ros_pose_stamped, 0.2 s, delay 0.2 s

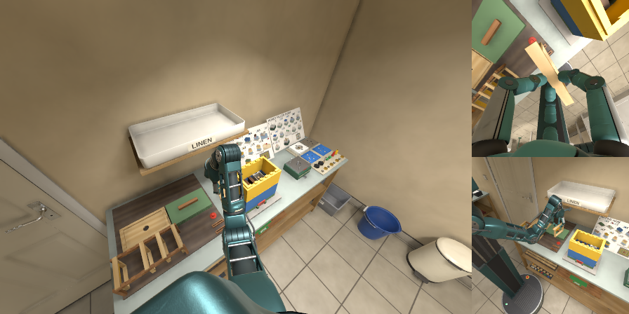R 258 451 1188, 6 -1 -100, 29 -96 2, 18, tips 0 -15 150, 20 11 152, -13 7 150. Base. Head 55 42. Camera 71 69 1741, 43 61 -67, 82 -57 0
pose: {position: {x: 0.2578, y: 0.4508, z: 1.1881}, orientation: {x: 0.989, y: 0.148, z: 0.027, w: 0.008}}
gripper: {position: 0.0181}
thumb: {thumb_x: 0.0000, thumb_y: -0.0150, thumb_z: 0.1503}
index: {index_x: 0.0196, index_y: 0.0113, index_z: 0.1521}
middle: {middle_x: -0.0126, middle_y: 0.0073, middle_z: 0.1502}
base: {forward: 0.0000, left: 0.0000, turn_left: 0.000}
head: {pan: 0.960, tilt: 0.732}

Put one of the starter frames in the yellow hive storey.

pose: {position: {x: 0.2626, y: 0.4507, z: 1.1870}, orientation: {x: 0.989, y: 0.147, z: 0.025, w: 0.008}}
gripper: {position: 0.0034}
thumb: {thumb_x: 0.0000, thumb_y: -0.0107, thumb_z: 0.1484}
index: {index_x: 0.0076, index_y: 0.0043, index_z: 0.1463}
middle: {middle_x: -0.0065, middle_y: 0.0038, middle_z: 0.1473}
head: {pan: 0.959, tilt: 0.732}
